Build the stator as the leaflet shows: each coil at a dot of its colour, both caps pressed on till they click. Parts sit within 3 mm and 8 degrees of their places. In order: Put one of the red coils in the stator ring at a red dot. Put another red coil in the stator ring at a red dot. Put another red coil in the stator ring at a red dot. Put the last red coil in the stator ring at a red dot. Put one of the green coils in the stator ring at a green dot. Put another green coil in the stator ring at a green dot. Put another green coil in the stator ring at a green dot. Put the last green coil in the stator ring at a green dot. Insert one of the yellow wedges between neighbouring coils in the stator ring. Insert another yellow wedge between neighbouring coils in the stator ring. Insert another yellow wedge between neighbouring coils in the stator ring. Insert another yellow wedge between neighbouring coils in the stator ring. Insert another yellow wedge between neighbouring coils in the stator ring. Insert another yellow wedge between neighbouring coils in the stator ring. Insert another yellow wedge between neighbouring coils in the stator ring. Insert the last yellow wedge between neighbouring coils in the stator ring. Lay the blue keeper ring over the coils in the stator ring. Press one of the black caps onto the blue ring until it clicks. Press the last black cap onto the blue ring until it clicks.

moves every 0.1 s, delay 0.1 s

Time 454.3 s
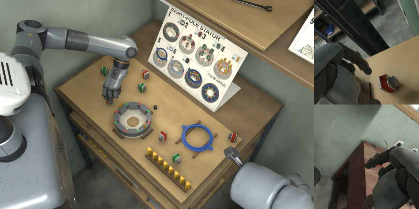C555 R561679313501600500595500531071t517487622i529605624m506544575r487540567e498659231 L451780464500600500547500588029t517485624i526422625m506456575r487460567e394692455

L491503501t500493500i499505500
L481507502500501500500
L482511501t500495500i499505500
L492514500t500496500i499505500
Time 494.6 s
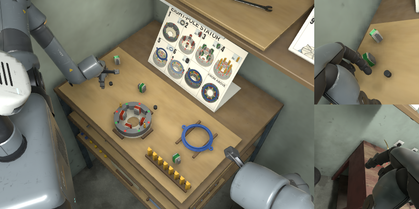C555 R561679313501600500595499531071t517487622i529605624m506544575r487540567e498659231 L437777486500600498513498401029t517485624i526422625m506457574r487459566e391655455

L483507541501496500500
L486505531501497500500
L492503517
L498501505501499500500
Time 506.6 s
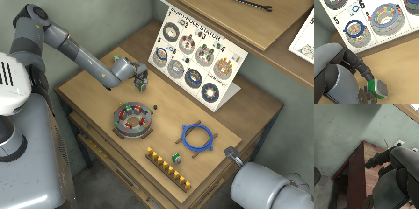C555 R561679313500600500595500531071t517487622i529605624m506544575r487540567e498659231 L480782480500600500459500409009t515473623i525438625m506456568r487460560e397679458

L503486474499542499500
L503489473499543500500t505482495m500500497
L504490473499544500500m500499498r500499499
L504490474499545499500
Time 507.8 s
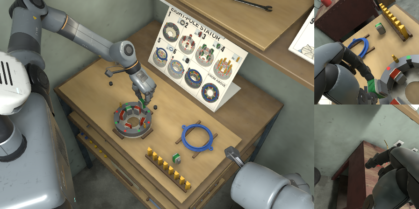C555 R561679313501600500595500531071t517487622i529605624m506544575r487540567e498659231 L484771447500600501429500570010t516473623i525439624m506455564r487458557e401672459

L501510495500509500500
hold
hold
hold
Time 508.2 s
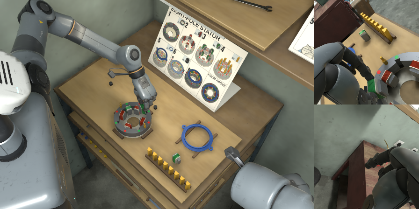C555 R561679313500600500595500531071t517487622i529605624m506544575r487540567e498659231 L485775445500600500437500578010t516473623i525439624m506455564r487458557e403675460

L499504499501497501500
L499509498502495502500
L500509498502497501500
L500506500
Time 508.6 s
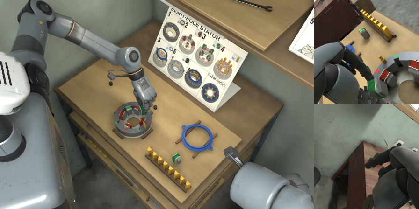C555 R561679313501600500595499531071t517487622i529605624m506544575r487540567e498659231 L484778444498600502434497575010t516473623i525439624m506455564r487458557e403676460

L499505501
L499503500
L500501499
L501501499
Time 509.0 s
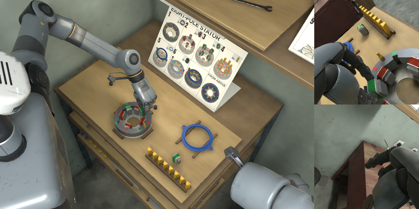C555 R561679313501600500595499531071t517487622i529605624m506544575r487540567e498659231 L484780445499600503434497575010t516473623i525439624m506455564r487458557e403678459

hold
L500502500
L500503500
L501503500
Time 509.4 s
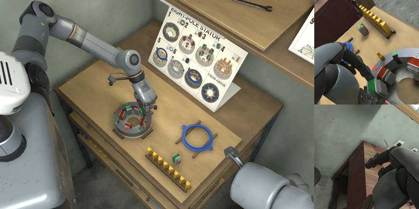C555 R561679313501600500595500531071t517487622i529605624m506544575r487540567e498659231 L485780445499600503434497575010t516473623i525439624m506455564r487458557e404678459

L501504500
L500505500t506482495r500499499
L500506500
L500505500
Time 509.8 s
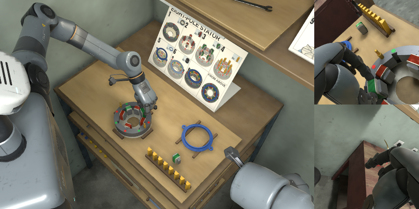C555 R561679313501600500595499531071t517487622i529605624m506544575r487540567e498659231 L485783445499600503434497575010t517473623i525439624m506455564r486457556e404680459

hold
hold
hold
L500502500t502490498i499509498
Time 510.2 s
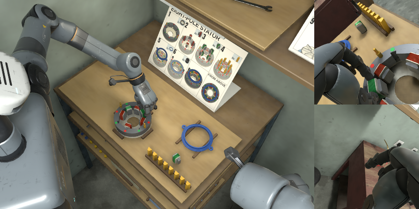C555 R561679313501600500595499531071t517487622i529605624m506544575r487540567e498659231 L485783445499600503434497575010t517473623i525439624m506455564r486457556e405681459

Lt500501500i500501500
Li500499500
L500500500t500502500i500499500
L500494500500500501500t500502500i500498500
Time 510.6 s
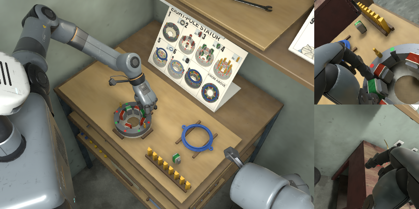C555 R561679313501600500595499531071t517487622i529605624m506544575r487540567e498659231 L485784445499600503434497575013t517475624i525437625m506455564r486457556e405681459

L500487500t500502500i500498500
L497486505501500501500t500503500i500494500m500501504r500501504
L495489510t500501500m500500506r500503506
L498494515m500500506r500502507
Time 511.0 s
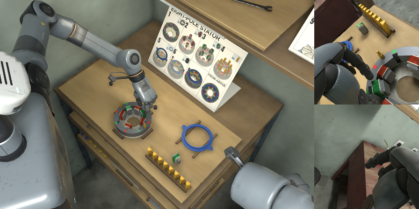C555 R561679313501600500595500531071t517487622i529605624m506544575r487540567e498659231 L484779447497600504434495575018t517478624i525431625m506456567r487459559e403677460

L502500516m500500506r500501506
L503506511m500501505r500500504
L501509505500500501500r500500503
L500510502m500500502
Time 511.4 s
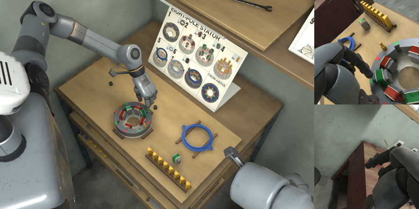C555 R561679314501600500595499531071t517487622i529605624m506544575r487540567e498659231 L484780451497600503434496575018t517478624i526430625m506456573r487460565e404678460

L501509500
L500508499
L499507500i500499500
L499505500
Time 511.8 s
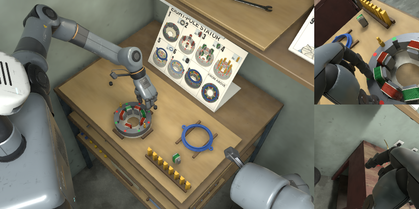C555 R561679313501600500595499531071t517487622i529605624m506544575r487540567e498659231 L485784452496600503434495575018t517478624i526431625m506456575r487460566e406681459

hold
hold
hold
L500492500t500503500i500497500
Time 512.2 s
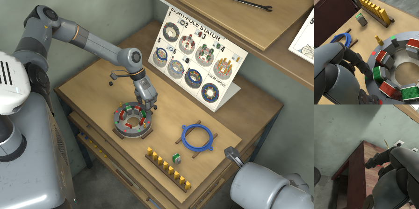C555 R561679313501600500595500531071t517487622i529605624m506544575r487540567e498659231 L484784452496600503434495575018t517478624i526430625m506456575r487460566e406682459

L500484500t500508500i501490500
L501481500i501492500
L500483500i500496500
L500490499
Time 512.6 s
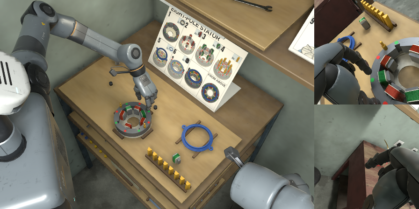C555 R561679313501600500595499531071t517487622i529605624m506544575r487540567e498659231 L485778452497600504434495575029t517484624i526422625m506456575r487460566e404678460

L500497500
hold
L500500500
hold
